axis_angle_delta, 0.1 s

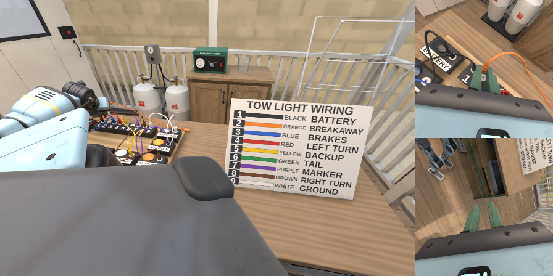R 421 -347 1114, 10 57 -81, 57 63 52, 21. L 3 901 962, 11 67 -74, 99 -15 0, 11. Base. Head 63 39. Camera 135 77 1359, 35 69 -63, 89 -45 0

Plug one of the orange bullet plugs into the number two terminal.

right position: 0.1 0.0 -0.1
left position: 0.3 1.1 -0.5; rotation: 0.19 -0.68 0.71 0.2; gripper: 0.0
base: 0.0 0.0 0.0
head: -0.1 0.0
